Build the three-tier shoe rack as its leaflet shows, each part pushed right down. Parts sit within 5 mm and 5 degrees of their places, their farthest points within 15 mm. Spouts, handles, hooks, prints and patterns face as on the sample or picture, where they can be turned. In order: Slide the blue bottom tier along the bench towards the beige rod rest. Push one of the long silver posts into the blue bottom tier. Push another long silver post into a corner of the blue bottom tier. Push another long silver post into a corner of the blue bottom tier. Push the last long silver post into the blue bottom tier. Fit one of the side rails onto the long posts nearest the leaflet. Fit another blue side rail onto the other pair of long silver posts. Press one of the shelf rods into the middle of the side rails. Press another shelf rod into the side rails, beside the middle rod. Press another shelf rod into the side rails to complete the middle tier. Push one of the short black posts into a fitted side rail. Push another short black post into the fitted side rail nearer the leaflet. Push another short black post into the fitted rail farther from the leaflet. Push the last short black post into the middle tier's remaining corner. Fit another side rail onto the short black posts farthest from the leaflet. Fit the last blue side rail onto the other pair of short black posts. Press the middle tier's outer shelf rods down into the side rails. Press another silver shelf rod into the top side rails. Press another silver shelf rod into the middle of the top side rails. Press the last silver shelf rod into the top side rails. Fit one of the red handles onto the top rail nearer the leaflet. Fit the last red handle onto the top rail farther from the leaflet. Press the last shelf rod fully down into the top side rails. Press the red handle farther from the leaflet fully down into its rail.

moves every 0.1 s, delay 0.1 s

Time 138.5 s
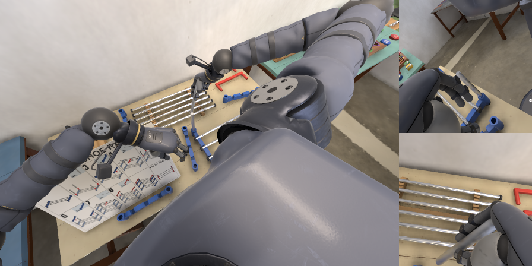C564 R502626360469589468483528594008t515535624i523557626m506558625r490543556l478542551e592541337 L482612284518598495402517498032t515477624i523430625m506430626r490460566l479461559e397580232 E450563

R560500516501524489500
R560500516503525488500
R558500517504525488500
R557500517505525488500
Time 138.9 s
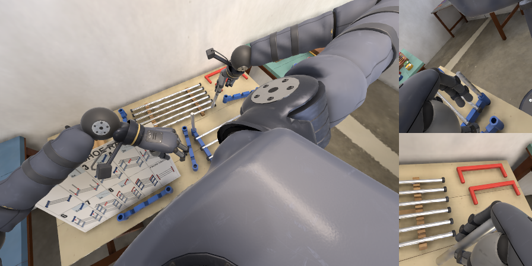C564 R528626368474594480523526594008t515535624i523557626m506558625r490543556l478542551e599532328 L482612284517598495402517498032t515477624i523430625m506430626r490460566l479461559e397579232 E450563

R557500516505524487500i499492497m500497499
R556500516506524487500
R556500516508524487500e501500498
R555500515509523487500e501503500
